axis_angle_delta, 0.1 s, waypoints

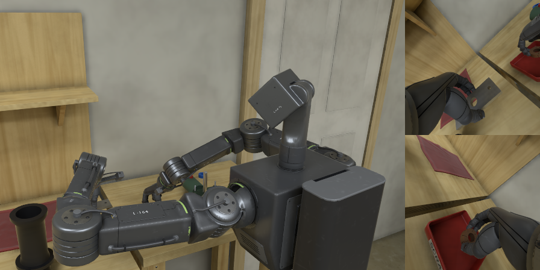R 519 155 56, 0 -1 -100, 94 33 0, 25, tips 14 19 104, 22 55 105, 6 59 105, -9 36 47, -18 35 43. L 484 376 152, 0 0 -100, -100 10 0, 34, tips 13 -15 104, 20 -62 105, 6 -62 105, -9 -36 47, -18 -35 43. Base. Camera -557 687 777, 78 -53 -35, -55 -83 3

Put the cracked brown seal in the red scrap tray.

right position: 0.0 0.0 -0.1; rotation: 0.74 -0.64 -0.21 0.2; gripper: 1.1; thumb: 0.4 3.1 -1.2; index: -0.3 -1.5 -0.6; middle: -0.1 -1.5 -0.6; ring: 0.0 -0.1 0.0; little: 0.0 0.0 0.0
left position: -0.1 -0.1 0.1; rotation: -0.96 -0.25 -0.13 0.3; gripper: 2.0; thumb: 0.2 -3.0 -1.0; index: -0.1 1.6 -0.4; middle: -0.1 1.6 -0.5; ring: 0.0 0.0 0.0; little: 0.0 0.0 0.0
base: 0.0 0.0 0.0
